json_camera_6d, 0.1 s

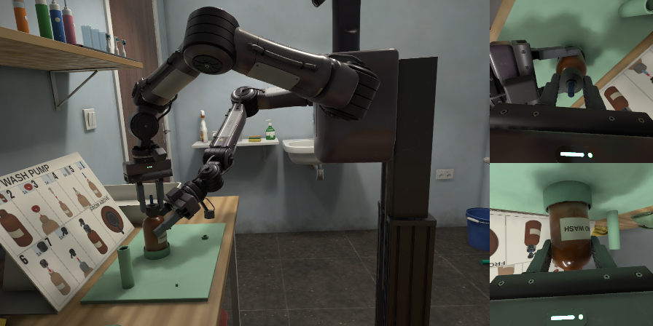R -239 169 858, -67 61 -43, 62 13 -78, 56. L -240 110 848, 5 98 20, -84 15 -52, 35. Base. Camera 415, -5 -98 -21
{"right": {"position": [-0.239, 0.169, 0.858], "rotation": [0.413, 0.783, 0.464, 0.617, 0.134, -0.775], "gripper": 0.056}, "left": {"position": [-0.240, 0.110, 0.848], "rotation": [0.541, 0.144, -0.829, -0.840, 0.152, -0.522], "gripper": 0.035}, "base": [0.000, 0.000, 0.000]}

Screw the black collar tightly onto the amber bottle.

{"right": {"position": [-0.239, 0.170, 0.858], "rotation": [0.413, 0.784, 0.464, 0.619, 0.132, -0.774], "gripper": 0.050}, "left": {"position": [-0.240, 0.110, 0.848], "rotation": [0.109, 0.197, -0.974, -0.993, 0.071, -0.097], "gripper": 0.029}, "base": [0.000, 0.000, 0.000]}
